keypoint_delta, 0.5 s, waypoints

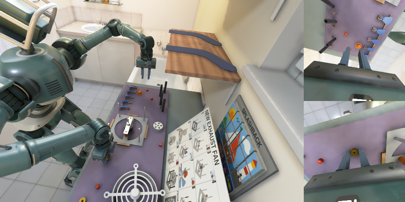R -161 643 322, 0 100 0, 14 1 99, 26. L -3 486 769, 0 100 1, -100 0 5, 26. Base. Camera 675, 5 66 75, 100 -7 0

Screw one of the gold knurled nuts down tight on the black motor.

R500485500502501509500501492 L500500500 B500500500
